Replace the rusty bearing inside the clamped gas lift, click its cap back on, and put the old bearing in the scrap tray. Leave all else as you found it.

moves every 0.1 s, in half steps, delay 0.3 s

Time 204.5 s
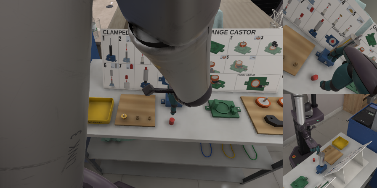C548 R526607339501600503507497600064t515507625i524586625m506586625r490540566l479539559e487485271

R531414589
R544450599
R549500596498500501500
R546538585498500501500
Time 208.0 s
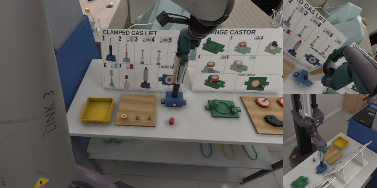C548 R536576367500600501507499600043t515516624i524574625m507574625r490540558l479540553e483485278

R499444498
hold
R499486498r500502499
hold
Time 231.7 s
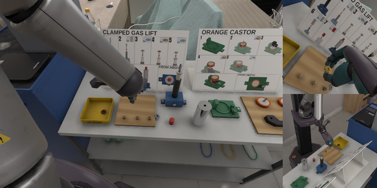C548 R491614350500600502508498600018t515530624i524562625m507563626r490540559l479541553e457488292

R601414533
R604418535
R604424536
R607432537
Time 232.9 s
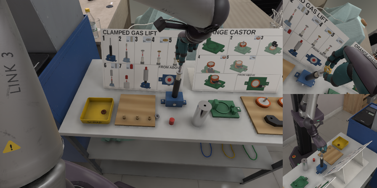C548 R535584366500600502507498600017t516530624i524562625m506562626r490542557l478542552e470491297

hold
hold
R498502496
R498506496
R498510496
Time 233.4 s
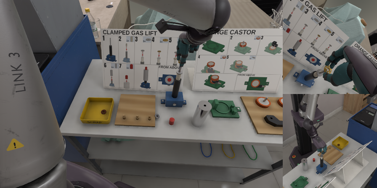C548 R536585367500600502508498600018t516529625i524562625m506562625r490542557l478542552e471492297

R499512498
R499520498
R499528498
R499534498
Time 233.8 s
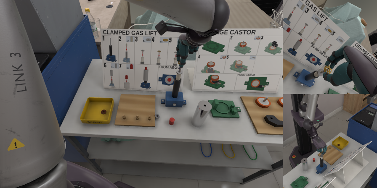C548 R535586366500600502507498600018t516529625i524562625m506562625r490542557l478542552e471492298

R501536497
R501536497t499508498
R500536496t500506498i500499500m500497499
R499524498t500502500m500499500
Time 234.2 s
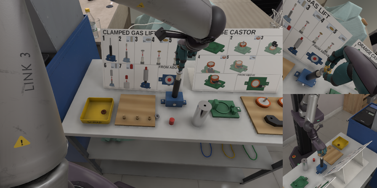C548 R535590366500600502508498600018t516529625i524562625m506562625r490542557l478542552e472493299

Rt500499500i500501500m500501500
R499504498t500497500i500503500m500503500
Rt500495500i500505500m500505500
Rt500494500i500506500m500507500r500498503l500499502
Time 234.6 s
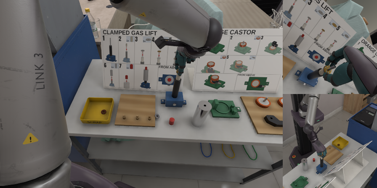C548 R535596366500600502508498600019t515528625i524563625m506563626r490542557l478542552e474495301

Rt500496500r500498506l501497503
Ri500503500l500499503
Rl500500502
Rm501500499r500500502l500500502
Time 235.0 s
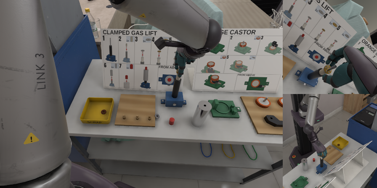C548 R535596366500600502508498600031t515523625i524569625m506570626r490540560l478540554e474495301

Rt500501499r500500502
Rt500501500r500500502l500500502
Rr500500502l501500502
Rr500500502
Rl501500501
Rl500500501
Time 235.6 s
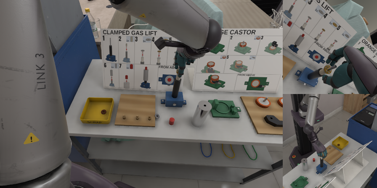C548 R535596366500600502508498600032t515523625i524570625m507571625r490540565l478539558e474495301

hold
R499488498
R499472498
R499454498
R499440498
R501440497e482486484
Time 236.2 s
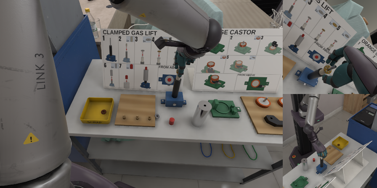C548 R535596366500600502508498600032t515524625i524570625m507571625r490540566l478539559e474495301

R501450497e485490489
R501466497
hold
hold
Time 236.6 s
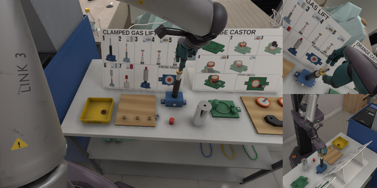C548 R535586366500600502507498600032t515524625i524570625m507571625r490540566l478539559e471492297

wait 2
Rt500499500i500502501m500499500
Rt499491501i498511502m499491496
Rt499479501i496521502m498479479
Rt500471499i494528499m499474459
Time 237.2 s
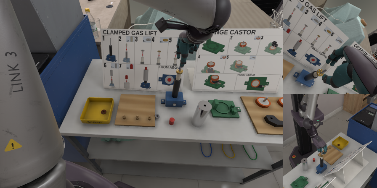C548 R535584366500600502507498600032t515524625i524570625m507571625r490540566l478539559e470491297

Rt501473497i495524496m501483460
Ri495514496
Rm501500489
hold
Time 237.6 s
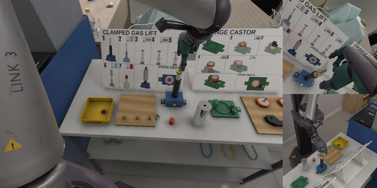C548 R535584366500600502508498600062t515495625i518601626m506543586r490540566l478539559e470491297

Rm500501497
hold
hold
R499498498
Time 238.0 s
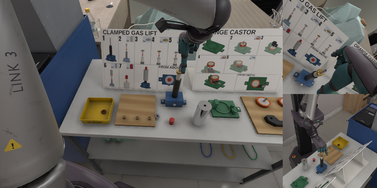C548 R535584366500600502508498600071t515488623i515603624m506544575r490540566l478539559e470491297

R494494492501500502500t500515501i500488501
R484486483500500504500t500517499
R473484468500500506500t500515497i500488499
R462488457500500506500t500511491i500490489
R455504450501498508500t500512484i501488482
R449520446499498509500t500511487i501490485
R451540445499500509500t500508493i501493494
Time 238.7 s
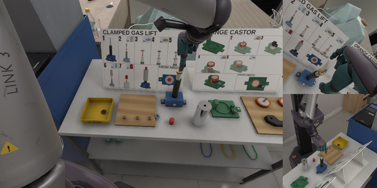C548 R533582364499600502508498600048t516504622i515591625m506544574r490540566l478539559e469490294

R454560448499500509500t499502499i499499500m500500499r500500499
R461578454499500509500t500503499i500498499m500499500r501500500e508506510
R467592462t500502498i500497498m500500499r500500499e518518532
R474600470499500507500t501505498i501494498m500500498r500500498l501500498
